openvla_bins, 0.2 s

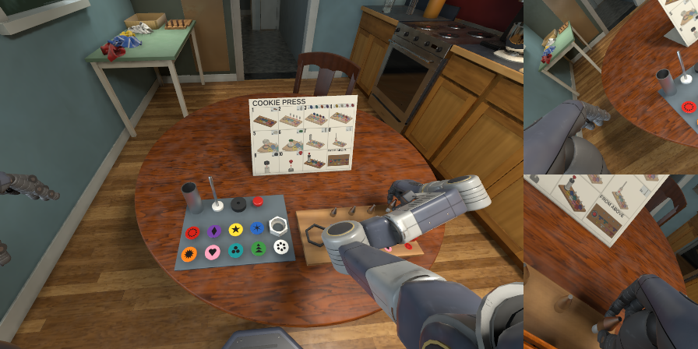R 444 102 706, 0 68 73, -8 -73 68, 5, tips 15 32 124, 16 61 125, 7 44 64, -10 41 57, -21 41 52. L -391 81 348, 0 68 73, 8 73 -68, 96, tips 15 12 123, 21 -106 124, 4 -106 125, -13 -107 122, -28 -104 102. Base. Camera 1391, 0 -68 -73

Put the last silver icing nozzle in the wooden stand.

128 133 133 128 128 128 0 128 128 128 128 128 128 128 129 127 128 128 128 128 128 128 128 128 128 128 128 128 255 128 128 128 128 128 128 128 128 128 128 128 128 128 128 128 128 128 128
